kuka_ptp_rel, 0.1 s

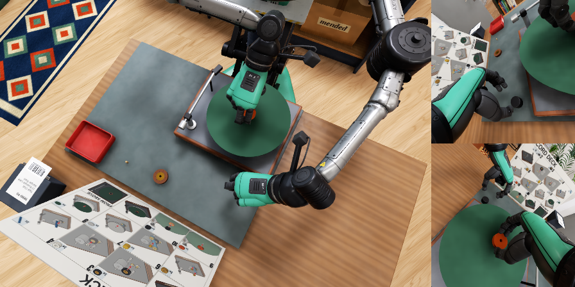R joints 109 8 -95 100 -117 89 -83, 469 99 980, 0 0 -100, 100 -8 0, 30, tips 15 23 124, 24 68 125, 6 69 125, -10 43 56, -22 42 51. L joints 97 32 -91 51 -57 68 117, 649 168 934, 1 -1 -100, -26 96 -1, 42, tips 15 -18 125, 23 -75 125, 6 -75 125, -10 -40 66, -21 -39 60. Torso joints 231. Base. Camera 745 163 1588, -25 -18 -95, -40 92 -6

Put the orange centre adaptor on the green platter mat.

R: PTP_REL {A1 -0.19, A2 0.05, A3 -0.23, A4 0.19, A5 -0.24, A6 -0.12, A7 0.24}
R: GRIP(14.8)
L: GRIP(41.9)
